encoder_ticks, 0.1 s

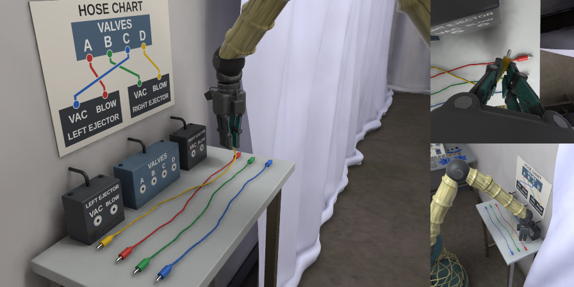R joints 147 -4 -22 106 21 -46 0, 702 -385 976, 0 0 -100, -54 -84 0, 12. Torso joints 556. Camera 305 540 1384, 40 -83 -38, -91 -42 -2
3716,2006,1796,3254,2288,1526,2053,12,556

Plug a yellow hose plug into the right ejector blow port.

3721,2021,1816,3254,2262,1531,1972,0,557
